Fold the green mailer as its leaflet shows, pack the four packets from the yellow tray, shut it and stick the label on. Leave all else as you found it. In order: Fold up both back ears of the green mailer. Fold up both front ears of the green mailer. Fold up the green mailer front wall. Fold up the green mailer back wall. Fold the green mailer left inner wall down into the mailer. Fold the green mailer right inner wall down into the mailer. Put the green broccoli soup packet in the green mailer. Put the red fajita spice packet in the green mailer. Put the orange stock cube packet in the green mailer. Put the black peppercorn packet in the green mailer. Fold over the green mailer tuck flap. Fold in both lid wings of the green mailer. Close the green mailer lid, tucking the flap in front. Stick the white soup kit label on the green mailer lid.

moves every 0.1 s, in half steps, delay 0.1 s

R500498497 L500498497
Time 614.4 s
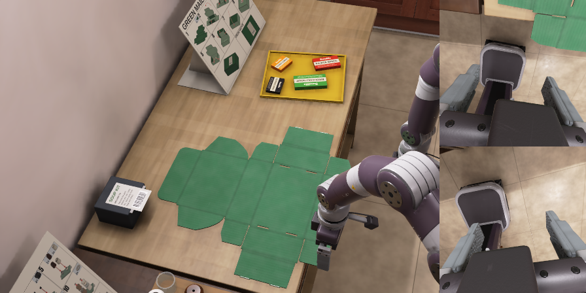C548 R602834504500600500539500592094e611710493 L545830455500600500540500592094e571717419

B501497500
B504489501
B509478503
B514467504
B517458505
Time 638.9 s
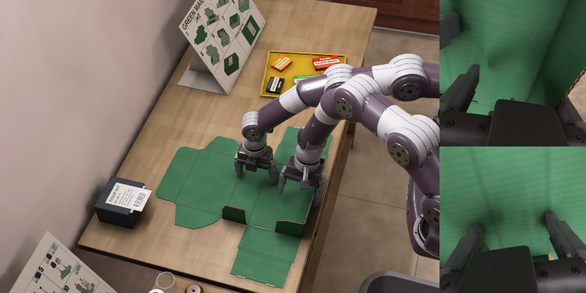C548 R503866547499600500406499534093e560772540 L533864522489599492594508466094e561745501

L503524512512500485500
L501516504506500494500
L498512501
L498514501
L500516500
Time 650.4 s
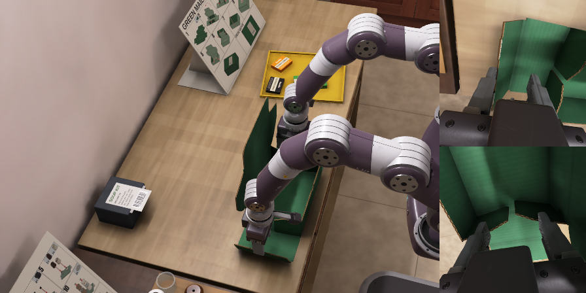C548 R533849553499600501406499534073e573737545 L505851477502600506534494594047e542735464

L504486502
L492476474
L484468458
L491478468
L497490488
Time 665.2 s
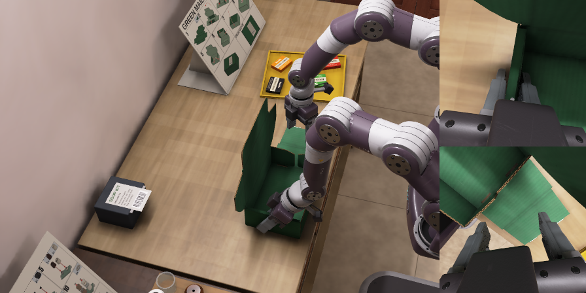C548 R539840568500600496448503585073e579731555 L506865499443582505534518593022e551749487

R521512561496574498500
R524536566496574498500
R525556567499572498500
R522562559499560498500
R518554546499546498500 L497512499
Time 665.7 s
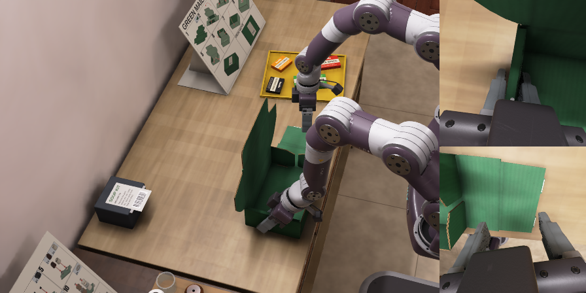C548 R545847584498600493514507599073e581736567 L506865499443582505534518592022e551749487

R509532525500524500500
hold
R502500499
R501498497502500499500
hold
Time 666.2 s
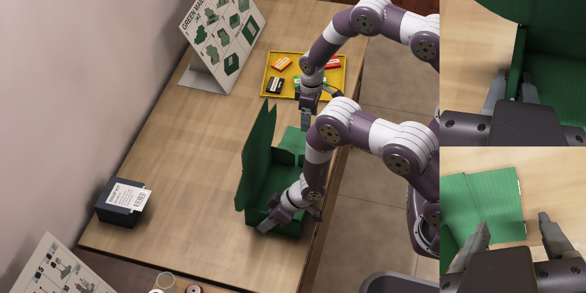C548 R547855591497600492535508593073e581742572 L506865499443582505534518592022e551749487

hold
R500510500500500500472
R500522500
R502532499
R502534499
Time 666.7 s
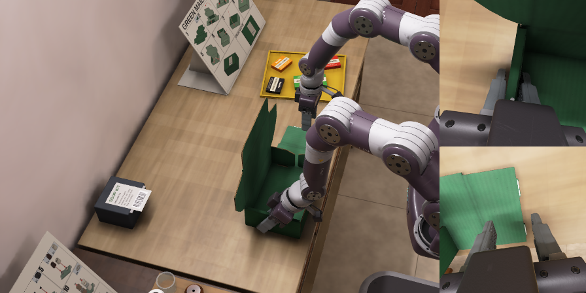C548 R547857591498600492535508593045e581744573 L506865499443582505534517592022e551749487

R502534499
R502530499
R501524497501500502500
R501518497
R502514499
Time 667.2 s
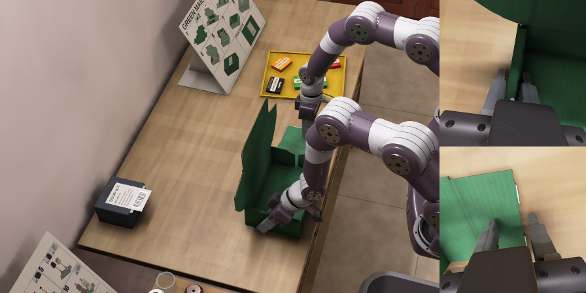C548 R547865591497600493535508593045e579750574 L506865499443582505534517592022e551749487

R502514499
hold
hold
R497504492
R495502484
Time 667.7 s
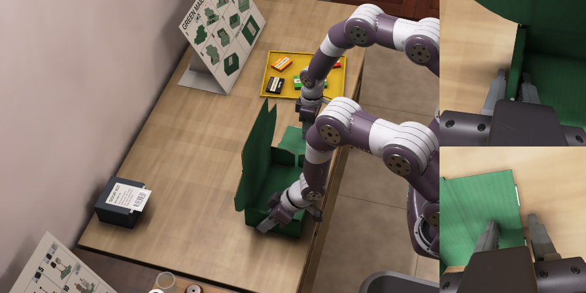C548 R548867591497600494535507593045e578752574 L506865499443582505534517592022e551749487

R494502480
R494502480
R493500483
R496500486
R494498487
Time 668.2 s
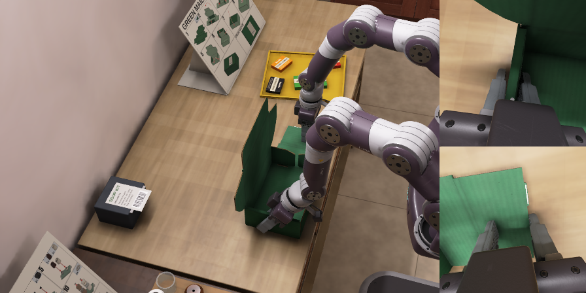C548 R547867588497600494535507593047e577751572 L506865499443582505534517592022e551749487

R495492489
R495482489
R496472486 L498512501498500508500
R495466484
R494464480
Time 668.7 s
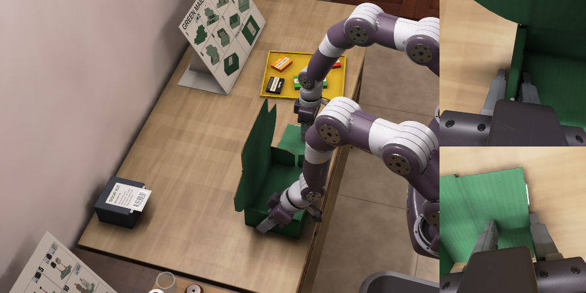C548 R546864588497600494535506593048e578748571 L506865499443582505534517592022e551749487

R491466475
R488466472
R487468466
R485472462
R483480456
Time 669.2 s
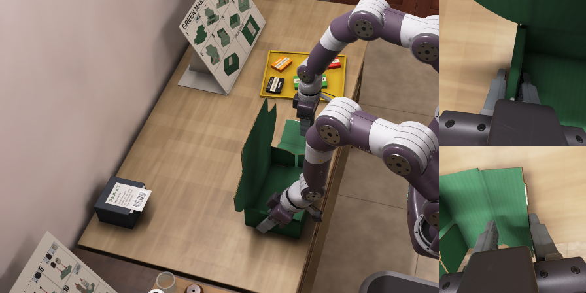C548 R545854583497600495535506593048e579740567 L506865499443582505534517592022e551749487

R482486452
R480492448
R481498450
R490494473 L500512500498500508506
R500486500
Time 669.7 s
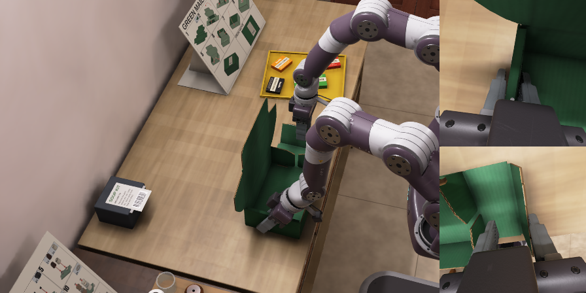C548 R541848573498600495536506593046e578736560 L506865499443582505534517592022e551749487

R510474529
R516468542
R513478530
R503492512
hold
